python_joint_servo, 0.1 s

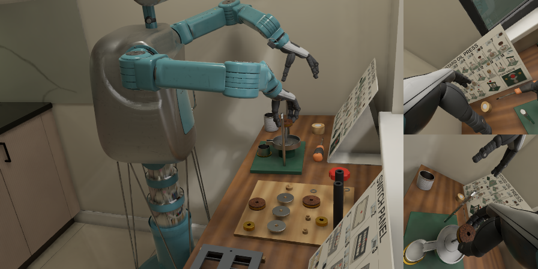R joints 92 22 -103 106 49 -55 61, 472 14 151, 0 0 -100, 80 60 0, 42, tips 15 18 124, 24 75 126, 7 75 125. L joints 111 40 -106 108 63 -71 80, 543 166 262, 0 0 -100, -100 -8 0, 96, tips 15 12 123, 24 -105 124, 6 -106 125. Torso joints 339. Base. Camera 380 -1303 680, -14 91 -39, 99 10 -12
right.servo_j([1.598, 0.391, -1.791, 1.848, 0.860, -0.962, 1.073])
right.gripper.move(0.042)
right.move_thumb(0.015, 0.018, 0.124)
right.move_index(0.024, 0.075, 0.126)
right.move_middle(0.007, 0.075, 0.125)
left.servo_j([1.939, 0.697, -1.843, 1.887, 1.091, -1.240, 1.390])
left.gripper.move(0.096)
left.move_thumb(0.015, 0.012, 0.123)
left.move_index(0.024, -0.105, 0.124)
left.move_middle(0.006, -0.106, 0.125)
torso.move(0.339)
base.move(0.000, 0.000, 0.000)

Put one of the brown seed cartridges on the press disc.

right.servo_j([1.584, 0.390, -1.804, 1.841, 0.837, -0.950, 1.083])
right.gripper.move(0.027)
right.move_thumb(0.016, 0.033, 0.122)
right.move_index(0.023, 0.066, 0.124)
right.move_middle(0.007, 0.067, 0.123)
